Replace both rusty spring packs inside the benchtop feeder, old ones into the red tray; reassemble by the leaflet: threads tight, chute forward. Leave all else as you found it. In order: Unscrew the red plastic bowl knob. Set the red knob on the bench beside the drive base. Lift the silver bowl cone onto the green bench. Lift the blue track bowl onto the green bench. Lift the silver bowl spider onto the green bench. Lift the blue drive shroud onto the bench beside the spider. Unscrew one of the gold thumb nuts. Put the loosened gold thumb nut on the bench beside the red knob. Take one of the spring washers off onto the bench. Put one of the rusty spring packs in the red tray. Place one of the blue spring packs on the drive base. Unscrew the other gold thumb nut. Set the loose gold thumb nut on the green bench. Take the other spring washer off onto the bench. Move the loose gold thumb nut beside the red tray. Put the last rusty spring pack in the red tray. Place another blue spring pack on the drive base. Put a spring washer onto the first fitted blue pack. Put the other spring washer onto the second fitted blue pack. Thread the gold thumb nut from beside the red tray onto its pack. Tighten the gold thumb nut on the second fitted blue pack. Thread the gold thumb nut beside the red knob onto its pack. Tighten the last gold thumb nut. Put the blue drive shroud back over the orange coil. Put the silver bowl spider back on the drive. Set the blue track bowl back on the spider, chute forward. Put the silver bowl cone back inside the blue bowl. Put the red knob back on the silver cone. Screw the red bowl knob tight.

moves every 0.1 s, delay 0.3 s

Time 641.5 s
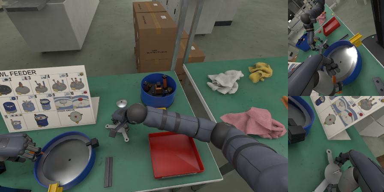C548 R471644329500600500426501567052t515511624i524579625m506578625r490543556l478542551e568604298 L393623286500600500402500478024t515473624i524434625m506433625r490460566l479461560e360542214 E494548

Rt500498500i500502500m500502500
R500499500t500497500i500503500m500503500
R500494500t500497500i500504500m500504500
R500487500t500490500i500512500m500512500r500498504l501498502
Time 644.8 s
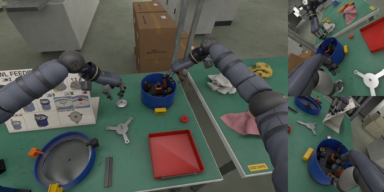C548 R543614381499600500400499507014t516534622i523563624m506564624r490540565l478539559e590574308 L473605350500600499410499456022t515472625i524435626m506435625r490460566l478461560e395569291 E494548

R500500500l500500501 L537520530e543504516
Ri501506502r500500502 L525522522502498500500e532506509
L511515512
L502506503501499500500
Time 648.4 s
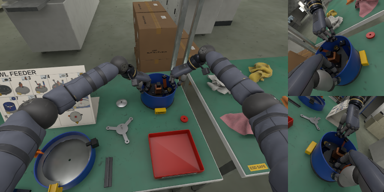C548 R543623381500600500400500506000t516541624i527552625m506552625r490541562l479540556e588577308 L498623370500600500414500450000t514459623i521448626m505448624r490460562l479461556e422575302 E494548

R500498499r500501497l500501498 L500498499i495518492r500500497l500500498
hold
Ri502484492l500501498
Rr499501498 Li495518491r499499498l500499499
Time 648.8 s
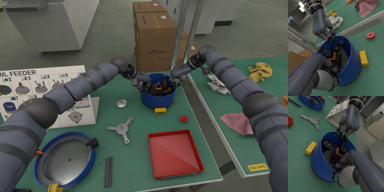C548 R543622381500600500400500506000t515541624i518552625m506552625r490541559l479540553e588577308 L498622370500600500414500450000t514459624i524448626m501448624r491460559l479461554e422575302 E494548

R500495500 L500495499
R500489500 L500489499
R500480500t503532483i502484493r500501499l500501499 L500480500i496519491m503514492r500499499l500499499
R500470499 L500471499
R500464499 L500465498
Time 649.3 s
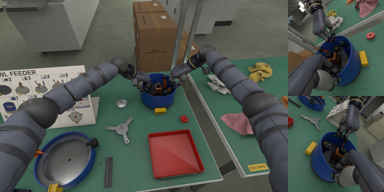C548 R543621381500600499400500506000t515541624i517552624m505552625r490542556l478541551e588576308 L498621370500600500414500450000t514459624i523448626m501448624r490459557l479460552e422574302 E494548

R499463498t501532483i495488495r500501500 L500463499t503468483m498512493r500498499l500499499
R499464499 L499464500e498481504
R499464500 L499464500e498479504
R499465499i494487494 L499465498e498481503
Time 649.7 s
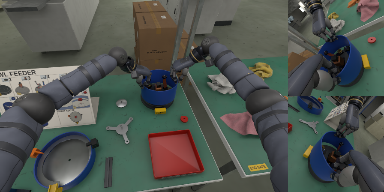C548 R543609381500600500400500506000t517541624i528551625m506551625r490543556l478542551e589571309 L498609370500600500414500450000t515459624i523448626m508448624r490459556l478459551e421568304 E494548

R498466497 L498466496e497483502
R491471488500501500500i495486493 L491472489500501500500
R480481475500502499500e514500492 L479481478
R471491465500502499500 L470490469500502500500
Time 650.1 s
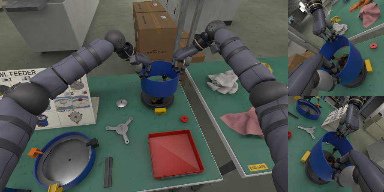C548 R542594381500600499400500506000t516541624i524552625m506552625r490543556l478542551e590565311 L498595370500600500414500449000t514459624i523448626m506448624r490457556l478458550e420561305 E494548

R466496461500502500500i499485493 L465496464500503500500
R465499460500503501500 L464500463499503500500
R466502459500503501500 L465503463499503500500
R467506459500502500500i493488495 L466506464
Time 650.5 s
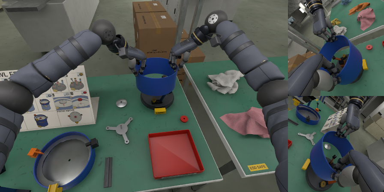C548 R533588370501600500400501508000t515541624i521552625m506552625r490543556l478542551e595567308 L488587360500600500413500451000t514459624i523448626m506448624r490457556l478458550e405561300 E494548

R467508460500502500500 L466508464500502500500e462504469
R466510460500502500500 L466510464500503500500
R467512460500502500500i496485493 L466512464499503500500
R468515462500503501500 L467516465499503500500
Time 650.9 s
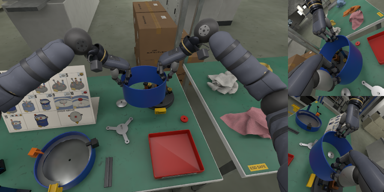C548 R519589353501600500401501512000t516541624i525552625m506552625r490543556l478542551e597571305 L473589345501600500411501454000t514459624i523448626m506448624r490457556l478458550e388564287 E494548

R469519464i499484492 L469520467
R472525466500502500500t501531483i501483491e492513499 L472525469500502501500
R475530470500502500500 L475530473499502501500t505468483m499513493
R482532478 L481532480499502500500
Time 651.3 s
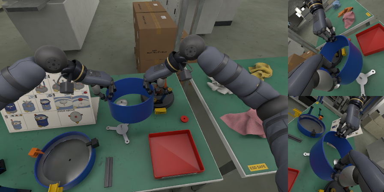C548 R504596336500600500401500516000t515541624i517552625m506552625r490543556l478542551e595577304 L459596330501600500409501457000t514459624i523448626m506448624r490457556l478458550e375566271 E494548

R490531488t500532483i496487495 L490531489
R497528495i495489495 L496529496
R500526499500500500500 L499526500
R501525500i496486493 L500525500
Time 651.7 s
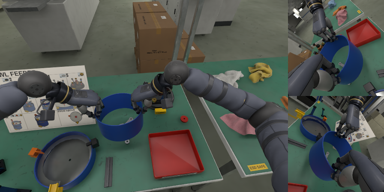C548 R495609325500600500402500518000t516541624i526551625m506551625r490543556l478542551e592584302 L449609320501600499408501460000t514459624i523448626m501448624r490457556l478458550e369569258 E494548

R500525499 L500525499
R500522499 L500522499
R500517499 L500516500
R501511500t500517493i498493497m500492496 L501511500t502483493i498510496m503507496
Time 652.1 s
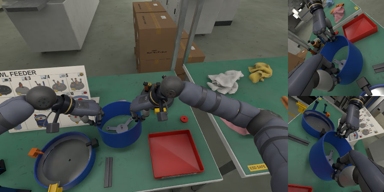C548 R494621325500600499402500518000t515541624i524552625m506552625r490543556l478542551e592589299 L449621319501600499408500460000t514459624i523449626m501448624r490457556l478458550e369573256 E494548

Rt500501500i501500500m500500501 Lt500499500i500501500m500500501
Rt500499500i500502500m500502500 L500500500t500501500i500499500m499498500
R500498500t500498500i500503500m500503500 Lt500502500i500498500m498497501
Rt500497499i500503499m500503499 Lt500503499i500496499m498496499
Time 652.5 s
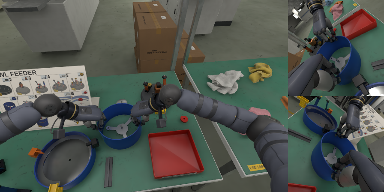C548 R494627325500600500402500518000t515541624i523552625m506552625r490543556l478542551e593591297 L449627319500600500408500460000t515460624i523448626m503448624r490457556l478458550e370575256 E494548

Rt500492500i500508500m500509500r500499502l500499501 Lt500508499i500489499m500491500r500501502l500501501
R500496500t500488500i500512500m500512500r500496504l501497503 L500495500t500512500i500486499m501488500r500503503l501502505
R500488500r500499505l500499504 L500488500t500510501i500489500m503491501r500501505l500501504
R500479500m500506500r500499503l501498504 L500480500i501495500m504495501r500501503l501501506e497490502
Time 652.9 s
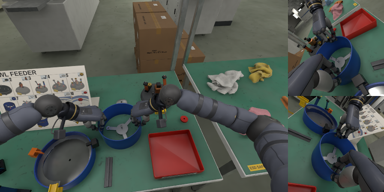C548 R494627325500600500402500518003t515537624i524556625m506555625r490543556l478542551e593591298 L449627319500600500408500460003t514463624i523445626m500444624r490457556l478458550e370575256 E494548

R500473500r500501505l501499506 L500473499t501502500r500499505e497487503
R500477499 L500476499m503499500r500501505l501501504
R500488499 L500488500r500501505
R500497500r500500502 L500497500500500500500
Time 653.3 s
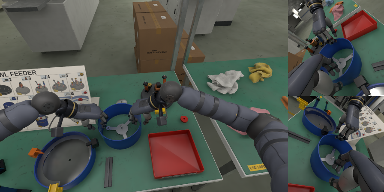C548 R494621325500600500402500518025t515527624i524567625m506567625r490541561l478540555e592588300 L449621319500600500408500460026t514474624i523433625m504434625r490459561l478460556e369571257 E494548

Ll500500501
Rr500499501
Rr500499501
hold
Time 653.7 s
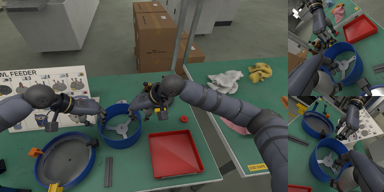C548 R494616325500600500402500518026t515526624i524567625m506567625r490541565l479539559e592587301 L449616319500600500408500460026t515474624i524433625m506433625r490460566l479461559e368570257 E494548

R500501500 L500501500
hold
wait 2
Rt500499501i500502501m500499500
Rt500491502i499512503m500491494
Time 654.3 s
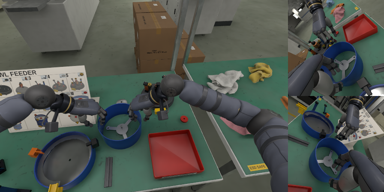C548 R494616325500600500402500518026t515526624i524567625m506567625r490540566l479539559e592587301 L449616319500600500408500460026t515474624i524433625m506433625r490460566l479461560e368570257 E494548

Rt500478502i496525502m499481478
Rt500468499i494532498m500479462
Rt500471497i494526496m501488460
Ri495515496m501495472
Rt501492498m500499488
Rm500499495
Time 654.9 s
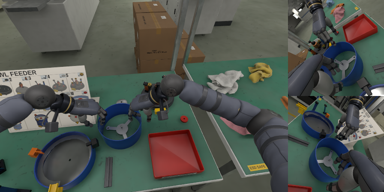C548 R494616325500600500402500518055t514500626i519596626m505546595r490540566l479539559e592587301 L449616319500600500408500460026t515474624i524433625m506433625r490460566l479461560e368570257 E494548

hold
hold
hold
hold
hold
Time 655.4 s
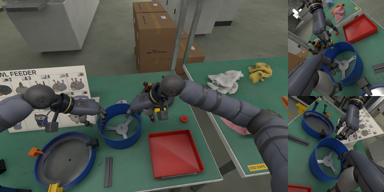C548 R494616325500600500402500518072t515488623i515606623m506544574r490540566l479539559e592587301 L449616319500600500408500460026t515474624i524433625m506433625r490460566l479461560e368570257 E494548

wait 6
R501482501
R502463502500501500500
R505449506500503499500
R509444512499506498500 L500500500
R518446523498510496500
R526456533496515495500
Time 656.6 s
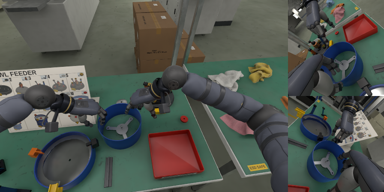C548 R496603326501600500402501520072t515488623i515606623m506544574r490540566l479539559e592581304 L449616319500600500408500460026t515474624i524433625m506433625r490460566l479461560e368570257 E494548

R534476542495519494500
R538495548495521493500
R539512550494522493500
R538523548494521494500
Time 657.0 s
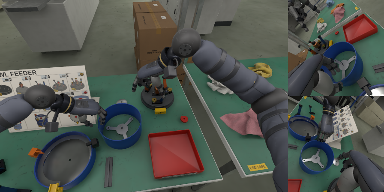C548 R506585339507600494408509539072t515488623i515606623m506544574r490540566l479539559e593569309 L449616319500600500408500460026t515474624i524433625m506433625r490460566l479461560e368570257 E494548

R536533545494520494500e504500498
R534538543494519495500
R533542541495518496500
R531546538495517496500
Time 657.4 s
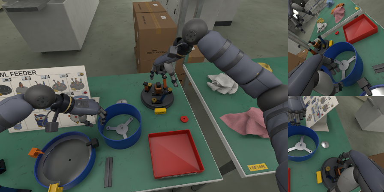C548 R523593359512597481426522564072t515488623i515606623m506544574r490540566l479539559e595567308 L449616319500600500408500460026t515474624i524433625m506433625r490460566l479461560e368570257 E494548

R527548533495515497500
R522547528496512498500
R514541518498508498500
R506532509
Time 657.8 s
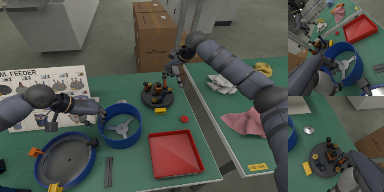C548 R536611375510595469446531578072t515488623i515606623m506544574r490540566l479539559e591571309 L449616319500600500408500460026t515474624i524433625m506433625r490460566l479461560e368570257 E494548

R502524503501501499500
R501517500
R500509500
R499504500
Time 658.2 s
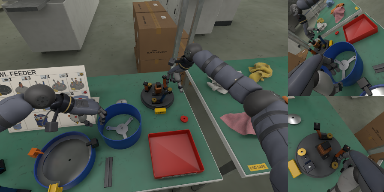C548 R540625380509594466453534581072t515488623i515606623m506544574r490540566l479539559e588575309 L449616319500600500408500460026t515474624i524433625m506433625r490460566l479461560e368570257 E494548

hold
hold
hold
hold
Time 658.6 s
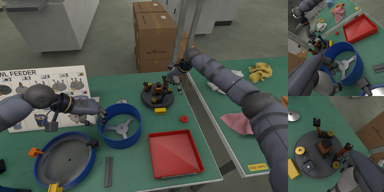C548 R540628380510594466453534581072t515488623i515606623m506544574r490540566l479539559e588576309 L449616319500600500408500460026t515474624i524433625m506433625r490460566l479461560e368570257 E494548

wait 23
R498500490
R496501482499500500500
R499501481
R504500485
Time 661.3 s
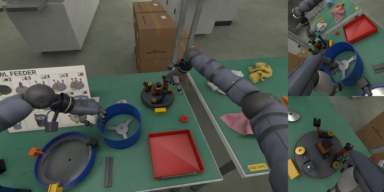C548 R540628379510594467453534581072t515488623i515606623m506544574r490540566l479539559e589577308 L449616319500600500408500460026t515474624i524433625m506433625r490460566l479461560e368570257 E494548

R508499489
R510500492i499498501
R513501497
R515501502i497495502
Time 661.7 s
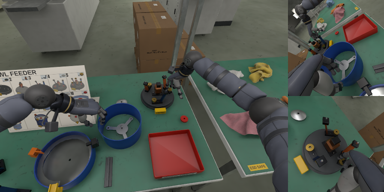C548 R540628372510594466452534581073t515488623i517608623m506544574r490540566l479539559e594578304 L449616319500600500408500460026t515474624i524433625m506433625r490460566l479461560e368570257 E494548

R515500508
R515500512i493497500
R511501515i492502498e497493505
R502500515i495506497e493494507
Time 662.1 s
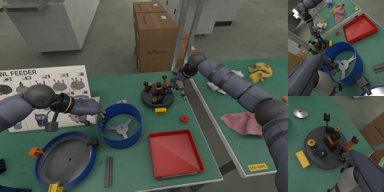C548 R545628372510593466451535580070t515488623i521602626m506544574r490540566l479539559e597578303 L449616320501600500408500460026t515474624i524433625m506433625r490460566l479461560e369570258 E494548

R494499511i498507497
R489499507i500505498
R487499502i502504499
R486500498
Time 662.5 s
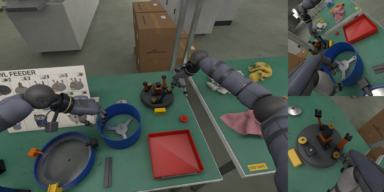C548 R546628377509593465452535581071t515488623i512603623m506544574r490540566l479539559e593576305 L448616319500600500408500460026t515474624i524433625m506433625r490460566l479461560e368570257 E494548

R486500493i505499501
R488500489i505494503
R495500485i504491504
R503500485i502489504
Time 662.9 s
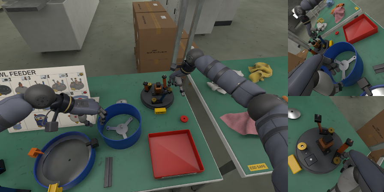C548 R541628377509594466453534581074t515488623i513610621m506544574r490540566l479539559e591577306 L449616319500600500408500460026t515474624i524433625m506433625r490460566l479461560e368570257 E494548

R510500489i501490503
R514500494i500493502
R514500501i499503499
R513500506i498508498
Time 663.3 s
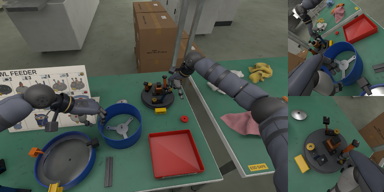C548 R541628372510594466453534581069t515488623i517599626m506544574r490540566l479539559e595578304 L449616319500600500408500460026t515474624i524433625m506433625r490460566l479461560e368570258 E494548

R509499511
R504500514i499507498
R497499515i499509497
R490499513i499511496
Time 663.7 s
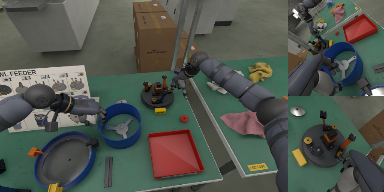C548 R547628373510593465453535581068t515488623i516599626m506544574r490540566l479539559e596577304 L449616319500600500408500460026t515474624i524433625m506433625r490460566l479461560e368570258 E494548

R484499507i500511496
R481499500i502509497
R483499492i503507498
R487500487i504503499
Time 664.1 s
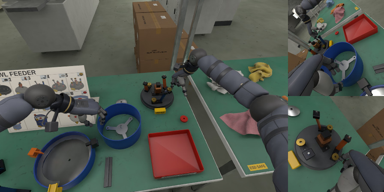C548 R545628378510593465453535581071t515488623i512605624m506544574r490540566l479539559e591576306 L448616319500600500408500460026t515474624i524433625m506433625r490460566l479461560e368570257 E494548

R496500486i502500500
R503500486i501499501
R509500490
R513500494i499499500
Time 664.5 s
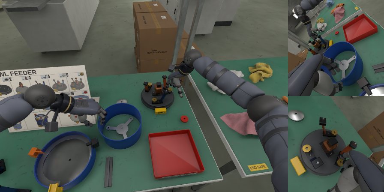C548 R540628374510593466453535581074t516488623i516609622m506544574r490540566l479539559e592578306 L449616319500600500408500460026t515474624i524433625m506433625r490460566l479461560e369570257 E494548

R515500501i498497501
R516500507500501500500i498496502
R515500513i493495501
R512500518i490496501 L502500501
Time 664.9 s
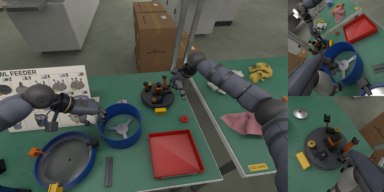C548 R543628371510593466451534580074t515488623i521610622m506544574r490540566l479539559e597578303 L449616319500600500408500460026t515474624i524433625m506433625r490460566l479461560e369570258 E494548

R507500520i486500499
R500500521i486509496
R484500517i492514494
R477500510i496511495e484496510
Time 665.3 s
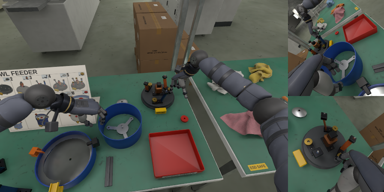C548 R547628376510593465451535580065t515488623i518593628m506544574r490540566l479539559e594577306 L449616320500600500408500460026t515474624i524433625m506433625r490460566l479461560e369570258 E494548

R483499503i501505498
R494498500i504503500 L499499498
hold
Ri503502500
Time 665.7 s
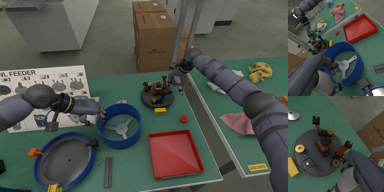C548 R540628380510593466452535581071t515488623i510604623m506544574r490540566l479539559e588576309 L449616319500600500408500460026t515474624i524433625m506433625r490460566l479461560e369570257 E494548

R501501500
hold
R498500494 L500500500
R495500486
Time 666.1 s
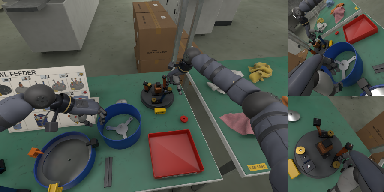C548 R540628380509593466453534581072t515488623i515606623m506544574r490540566l479539559e588576309 L448616319500600500408500460026t515474624i524433625m506433625r490460566l479461560e368570257 E494548

R497500481
R503500482
R509500486500500500500
R513500491i500499500
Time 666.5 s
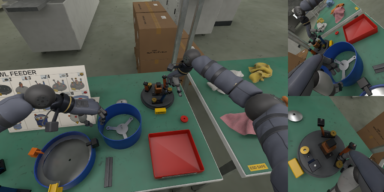C548 R539628375509594466453534581072t515488623i515606624m506544574r490540566l479539559e591577306 L449616319500600500408500460026t515474624i524433625m506433625r490460566l479461560e368570257 E494548

R515500498
R517500505i497499500
R515500510
R510500515i496506497
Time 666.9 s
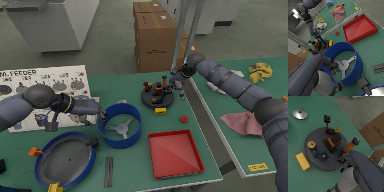C548 R543628371509594466452534581070t515488623i518603625m506544574r490540566l479539559e597578303 L449616319500600500408500460026t515474624i524433625m506433625r490460566l479461560e369570258 E494548

R501499516i497508497
R493499514i498510496
R487499509
R483499503i502508497
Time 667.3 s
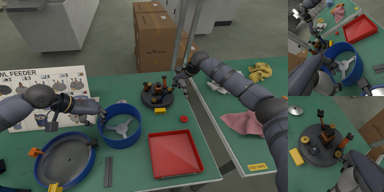C548 R547628376509593466453534581069t515488623i514601625m506544574r490540566l479539559e594577305 L449616319500600500408500460026t515474624i524433625m506433625r490460566l479461560e368570257 E494548

R484500496
R485500490i505505499
R490500485500499500500i505502500
R498500483i505500501
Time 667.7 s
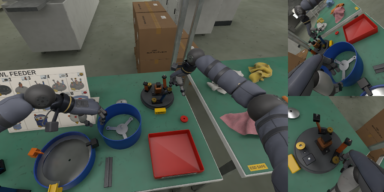C548 R542628378509594466453534582073t515488623i511608622m506544574r490540566l479539559e591577306 L449616319500600500408500460026t515474624i524433625m506433625r490460566l479461560e368570257 E494548

R506500487i502499501
R512500492i500497501
R514501498i498496501
R516500504i498496502
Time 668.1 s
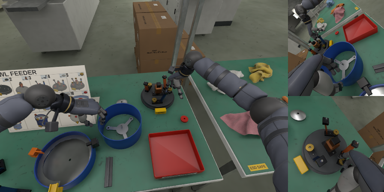C548 R541628372510594467453534581074t515488623i518610622m506544574r490540566l479539559e595578304 L449616319500600500408500460026t515474624i524433625m506433625r490460566l479461560e369570258 E494548

R515500510i494495501
R514500515i491494501
R510500518i487496500
R506500518i485503498 L503500502
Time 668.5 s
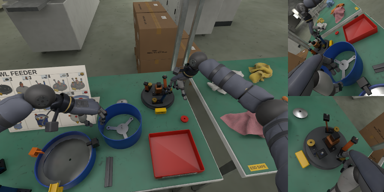C548 R545628372510594466450534580072t515488623i526607624m506544574r490540566l479539559e597578303 L449616320501600500408500460026t515474624i524433625m506433625r490460566l479461560e369570258 E494548

R496500515i488513495
R483500508i494515495 L500501501
R480499499i498513495e494498504
R481498490i500508497 L497500498
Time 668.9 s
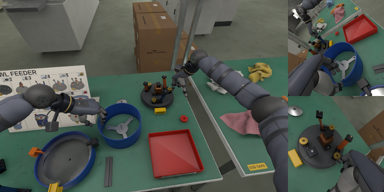C548 R545628377510593466452534581067t515488623i511596626m506544574r490540566l479539559e592577306 L449616320500600500408500460026t515474624i524433625m506433625r490460566l479461560e368570258 E494548

R489499485i501504499
R498500484i502501500 L500499499
R507500487i503498501 L501499500
R513501491i503495502
